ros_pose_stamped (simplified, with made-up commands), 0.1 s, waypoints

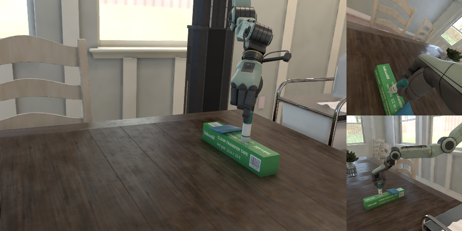R 767 -347 143, 1 -1 -100, 67 -75 1, 11, tips 20 33 149, 21 72 150, 8 54 76, -13 52 67. Camera 1585 -943 428, -88 38 -29, 38 92 5
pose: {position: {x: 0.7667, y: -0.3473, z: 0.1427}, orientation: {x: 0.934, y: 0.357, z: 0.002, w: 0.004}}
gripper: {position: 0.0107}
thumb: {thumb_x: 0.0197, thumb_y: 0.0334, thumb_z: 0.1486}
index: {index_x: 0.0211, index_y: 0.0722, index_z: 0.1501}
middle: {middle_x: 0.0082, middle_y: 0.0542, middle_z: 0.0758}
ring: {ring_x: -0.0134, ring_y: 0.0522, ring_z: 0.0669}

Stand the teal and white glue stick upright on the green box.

pose: {position: {x: 0.7666, y: -0.3474, z: 0.1421}, orientation: {x: 0.934, y: 0.356, z: 0.000, w: 0.000}}
gripper: {position: 0.0000}
thumb: {thumb_x: 0.0207, thumb_y: 0.0424, thumb_z: 0.1466}
index: {index_x: 0.0231, index_y: 0.0632, index_z: 0.1481}
middle: {middle_x: 0.0082, middle_y: 0.0542, middle_z: 0.0757}
ring: {ring_x: -0.0133, ring_y: 0.0514, ring_z: 0.0673}
